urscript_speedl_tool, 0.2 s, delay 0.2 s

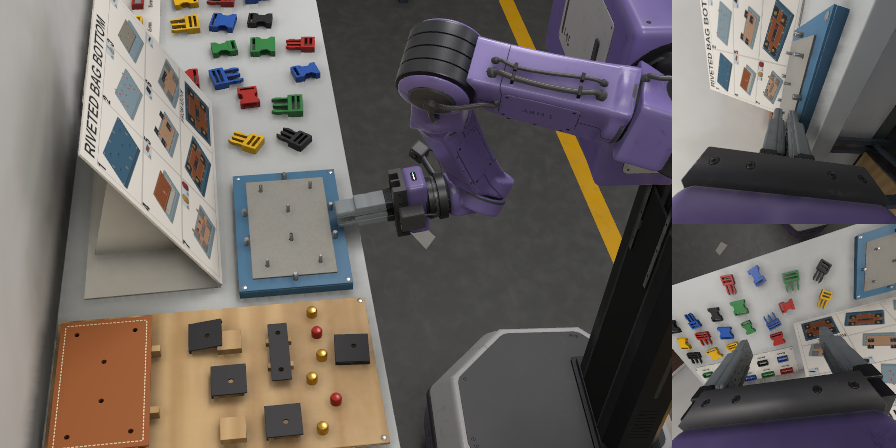R -141 744 1304, 0 100 0, 4 0 -100, 94. L 20 962 980, -98 13 -13, 13 99 2, 8. Base. Camera 1848, 1 71 70, 100 -1 0

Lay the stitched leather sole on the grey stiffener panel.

speedl(in_tool([0.000, 0.000, 0.000, 0.00, 0.00, 0.00]), a=5) # right
rq_move(0) # right
speedl(in_tool([-0.100, -0.110, 0.039, -0.05, 0.01, 0.00]), a=5) # left
rq_move(231) # left
set_base([0.000, 0.000, 0.00])
